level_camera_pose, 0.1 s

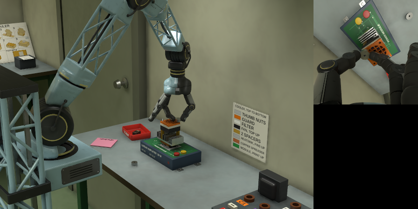R 83 712 1977, 0 100 0, -100 0 9, 18, tips 0 -24 175, 30 107 171, 0 17 177, -30 102 173. Camera 896, 0 32 95, 100 0 0
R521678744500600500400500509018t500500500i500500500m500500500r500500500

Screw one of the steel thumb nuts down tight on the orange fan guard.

R521678744500600500412500548003t500515494m500477489
